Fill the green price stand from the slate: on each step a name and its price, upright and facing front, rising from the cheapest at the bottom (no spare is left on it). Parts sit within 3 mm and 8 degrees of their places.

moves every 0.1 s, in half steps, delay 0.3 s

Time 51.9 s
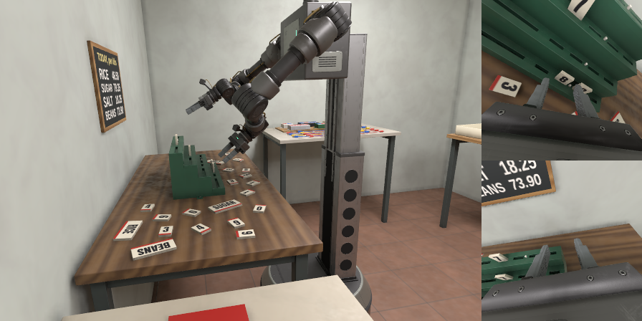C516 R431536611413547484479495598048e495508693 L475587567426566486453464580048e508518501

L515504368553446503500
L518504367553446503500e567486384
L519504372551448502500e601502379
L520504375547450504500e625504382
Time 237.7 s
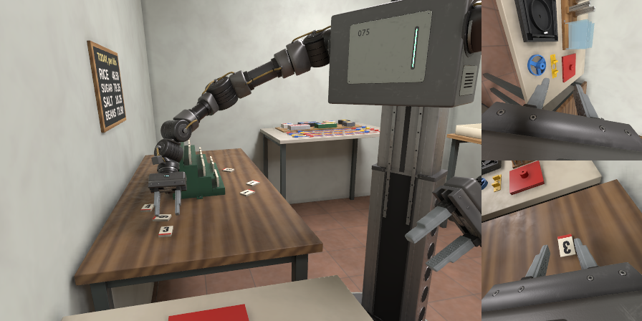C516 R442598447508571430401500489048e483514527 L571573354419556484442421517047e682511338

hold
hold
hold
R500514500
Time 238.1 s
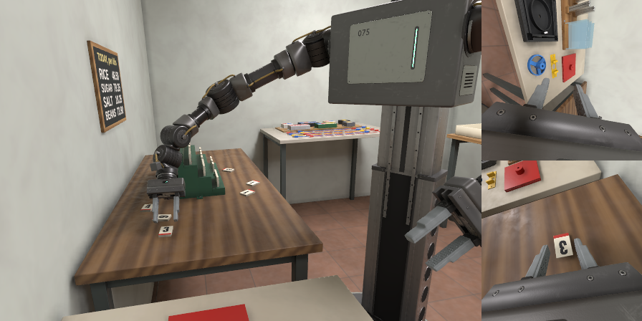C516 R442601447507571430401500489048e483516525 L571573354419556484442421517047e682511338

R499526497
R499530497
R499522497500500500479
R500512500
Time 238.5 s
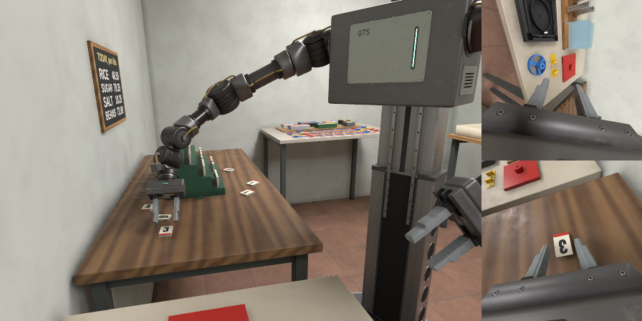C516 R442604447507571430401500489048e484517523 L571573354419556484442421517047e682511338

hold
hold
hold
R500492500
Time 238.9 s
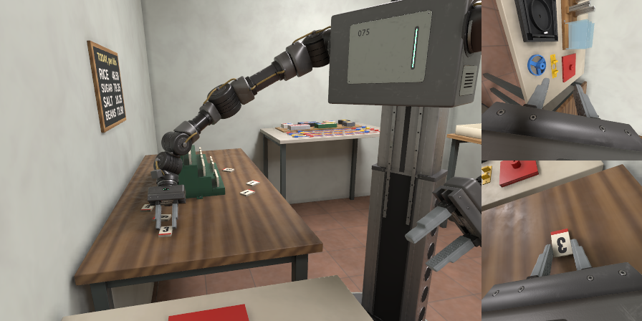C516 R441607447507571430401500489035e485519520 L571573354419556484442421517047e682511338

R501482498
R501462498500500500490
R503446499
R505428512499504497500
R510416528502510492500
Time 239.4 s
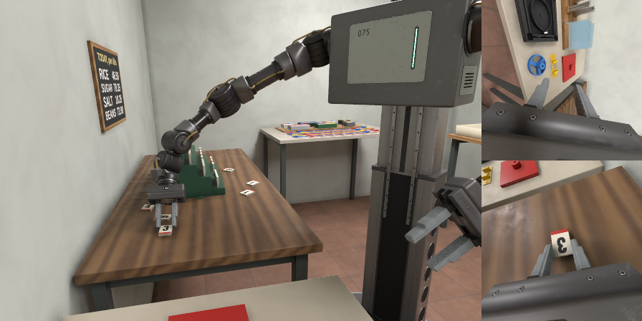C516 R442605447507571430401500490035e484517523 L571573354419556484442421517047e682511338

R512402547506522485500
R513396561509532475500
R512392572510546467500
R512396576511554461500
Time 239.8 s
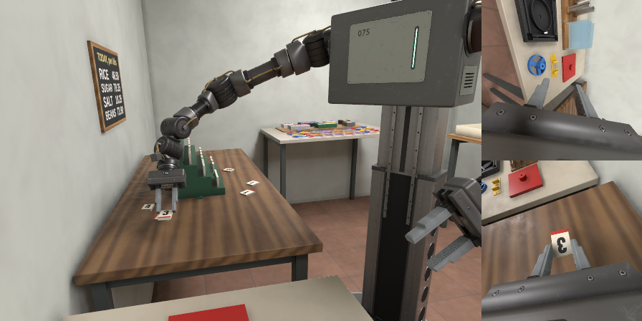C516 R443589450506572430400503495035e481507538 L570573354419556484442420517047e682511338

R510404580512562459500
R508412583512566459500
R507422582511570458500
R504426583509574457500
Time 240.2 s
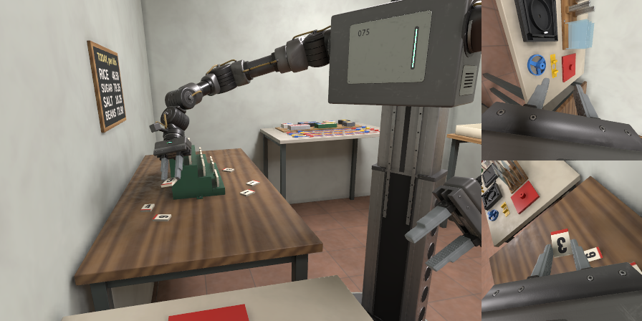C516 R445568465500576435408525529035e484495558 L571573354419556484442420517047e682511338

R504434583508574459500
R501440584506576463500
R500446586503580463500
R498448585502582465500
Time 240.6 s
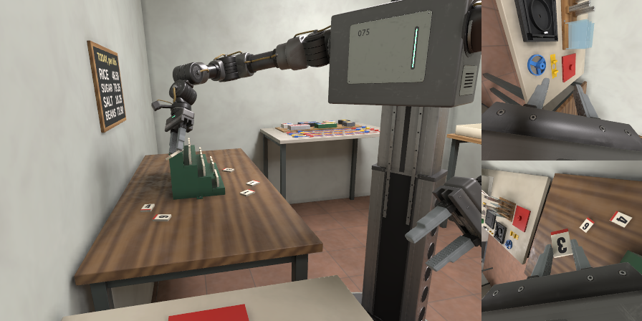C516 R447552482492581443443544570035e490486572 L571573354419556484442420517047e682511338

R497454584500580466500
R496458586499584468500
R496464586497584471500
R494468585494586472500
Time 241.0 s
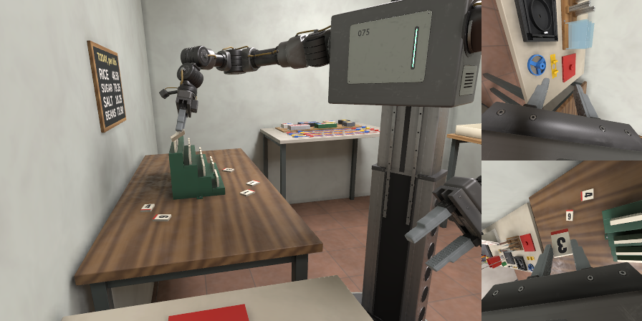C516 R447541499483586452501549587035e497480582 L571573354419556484442420517047e682511338

R493474587492588476500
R490478587491590477500
R489482587488588480500
R488486588487590482500
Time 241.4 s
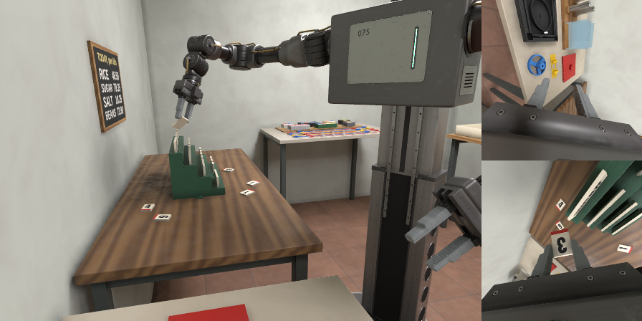C516 R446533517474589462559546566035e504476590 L571573354419556484442420517047e682511338

R487494590485590485500e531494527
R484500591484590487500e528500524
R481504587480590492500
R480510591479592493500
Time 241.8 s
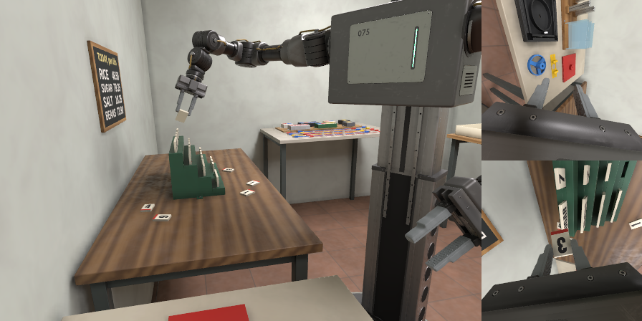C516 R443530535466590474592538513035e510474596 L571573354419556484442421517047e682511338

R477520592479590496500
R471528593478588500500
R467540593476586503500
R463550591476580503500
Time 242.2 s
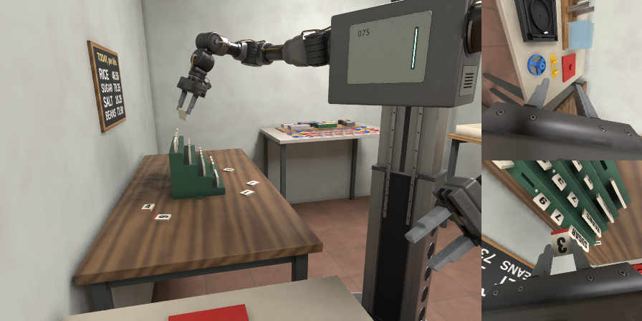C516 R439531554458590485581530450035e517473600 L571573354419556484442421517047e682511338

R462558582479566505500
R459560565486548506500
R464556542491526504500
R470546523496510503500
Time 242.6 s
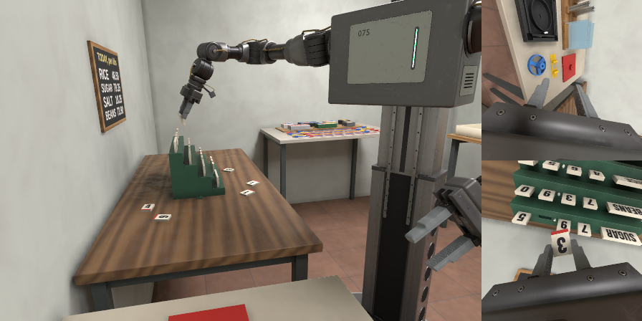C516 R433540573452588497538518409035e519472602 L571573354419556484442420517047e682511338

R479532509
R486520502
R494508499
hold
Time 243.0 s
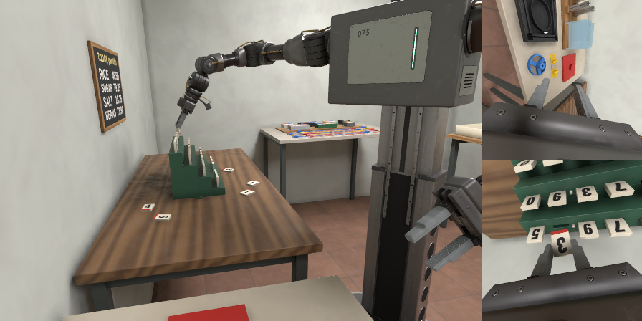C516 R426551581450587501521514403035e516474600 L571573354419556484442421517047e682511338

hold
hold
R500500500
R500504500501500498500
R503508499500500496500
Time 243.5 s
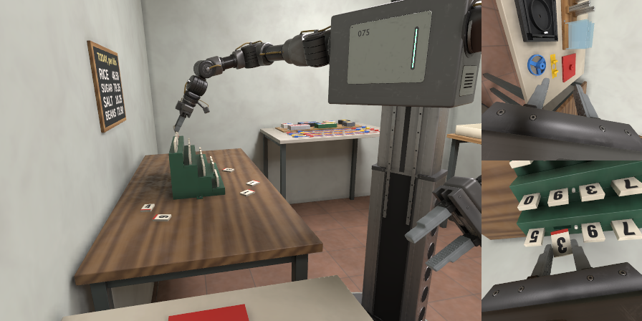C516 R424553581450587501522514403035e515475600 L571573354419556484442421517047e682511338

R504510497501500494500
R500510496
R496508495
R497506496500500504500
R500504496498500508500
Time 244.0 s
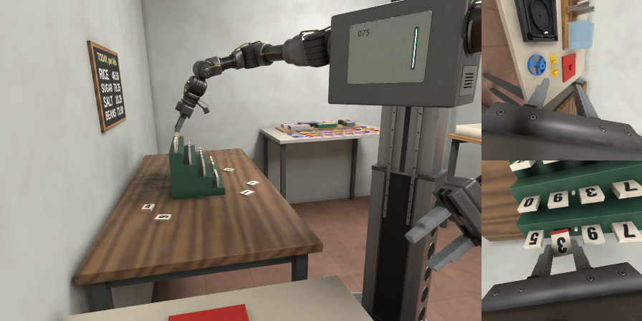C516 R425554581453588501522513403035e513475598 L571573354419556484442421517047e682511338

R505504498496502512500
R507506499493502514500e524500519
R508506502490500515500
R506504501489500512500
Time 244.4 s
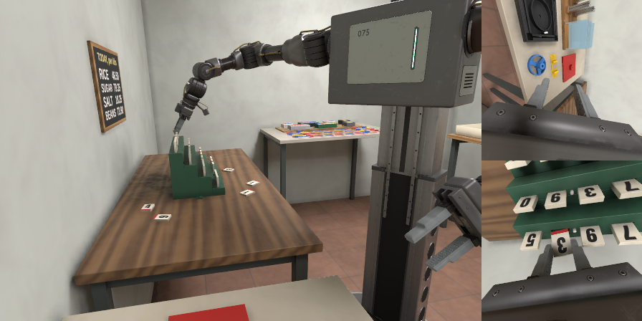C516 R424555580449586501521514403035e515475599 L571573354419556484442421517047e682511338

R505504503489500512500
R505504503489500512500
R507504504487502511500
R507504504487502511500
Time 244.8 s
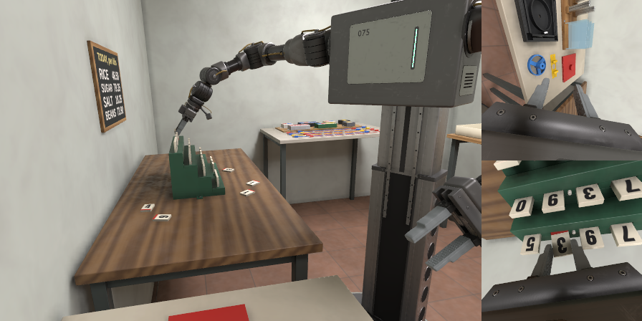C516 R425557580441580496519509402035e520474603 L571573354419556484442421517047e682511338

R505504503489500508500
R504504505493500505510
hold
hold
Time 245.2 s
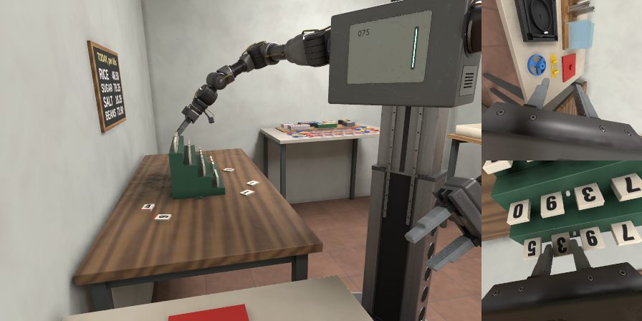C516 R426558581434574490518502402035e524474605 L571573354419556484442421517047e682511338

hold
hold
hold
hold
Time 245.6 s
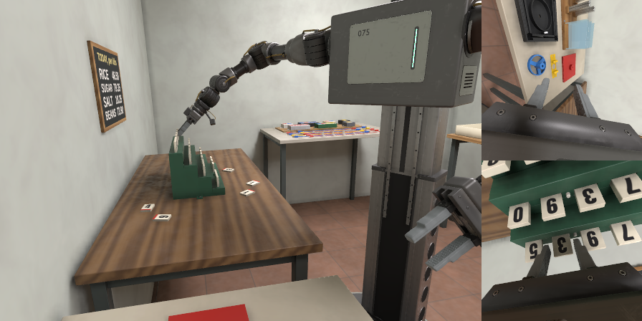C516 R427558582432573488518501402045e525474606 L571573354419556484442421517047e682511338

R509496500
R519490503
R537480503
R554476501500498496500
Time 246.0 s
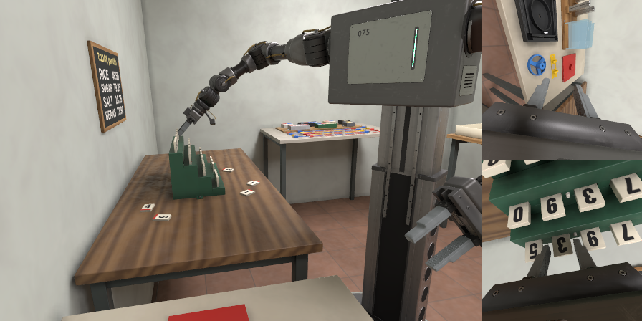C516 R427558582433573488518501402045e525474606 L571573354419556484442421517047e682511338

R576490479499492484500
R596510455500486470503
R601530433501480460500
R600544421504476453500e474498489
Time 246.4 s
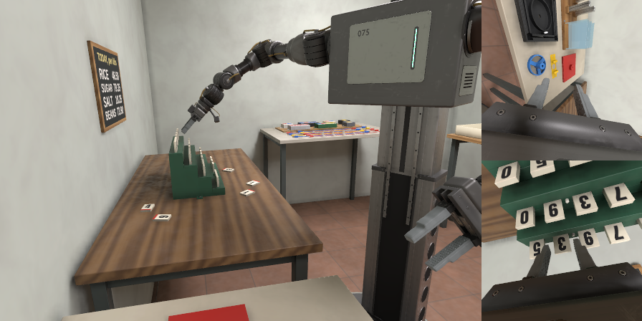C516 R435554582434574488519500402045e533470609 L571573354419556484442421517047e682511338

R602554418507474447500
R603556423510476447500
R608556428514476444500
R609554433518474444500
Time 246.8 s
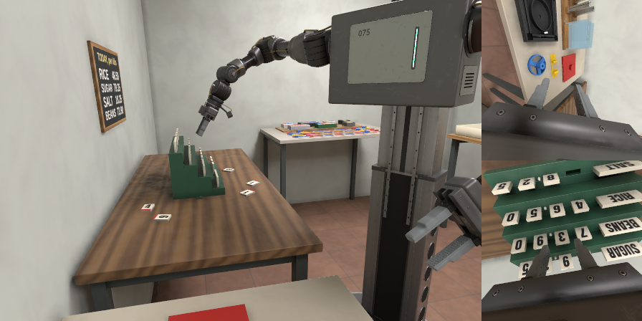C516 R456561568460590481532495405048e529469607 L571573354419556484442420517047e682511338

R610554440522474444500
R611554447527472444500
R606554456533472445500
R596550467539472448500
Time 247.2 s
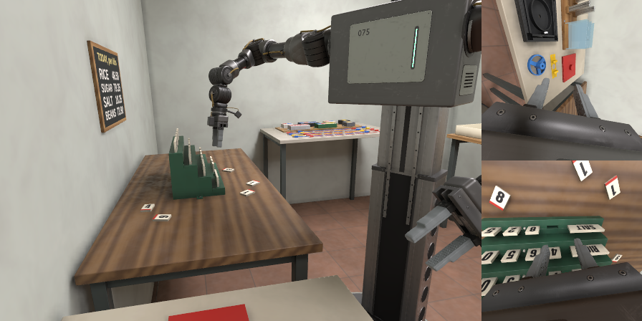C516 R478572554499599488545490411048e514474598 L571573354419556484442421517047e682511338

R576542476533476459500e421570400
R558536483530478468500e432544401
R546534490530480473500e436530394
R537538494533480476500e440532383
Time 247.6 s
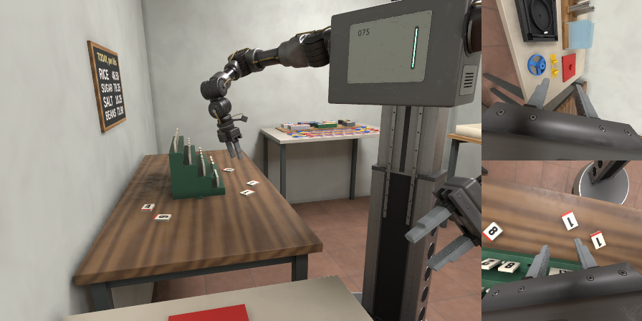C516 R498582546535593514558490419048e496489580 L571573354419556484442421517047e682511338

R527546496531482480500e451540382
R518550496526484484500e465542389
R507548499519488490500e479536410
R502544501512492495500e488528433
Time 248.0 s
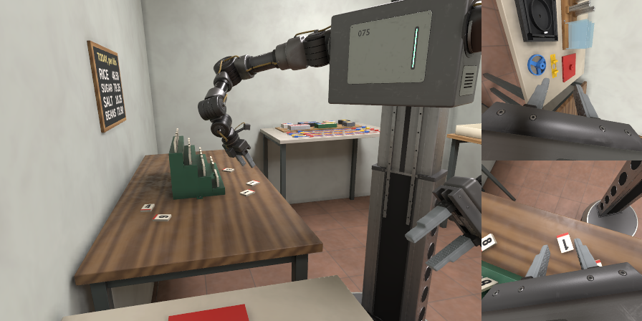C516 R507590544547580538567496426048e484496557 L571573354419556484442421517047e682511338

R499534502e493514458
R499522502
R497508501500500500500
hold
